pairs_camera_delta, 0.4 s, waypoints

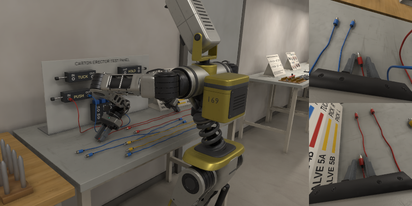R 153 45 1748, 49 56 67, 70 21 -69, 24. L -272 173 1260, -52 80 -31, -71 -20 67, 31. Base. Camera 526, 2 -96 -27

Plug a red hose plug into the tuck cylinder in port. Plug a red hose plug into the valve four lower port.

R: position x=+0 y=+1 z=+0 rotation rx=-0.1 ry=-0.1 rz=+0.0 grip=-24 | L: position x=+0 y=+1 z=+0 rotation rx=+0.0 ry=+0.6 rz=-0.3 grip=-31 | base forward=+0 left=+0 turn_left=+0.0
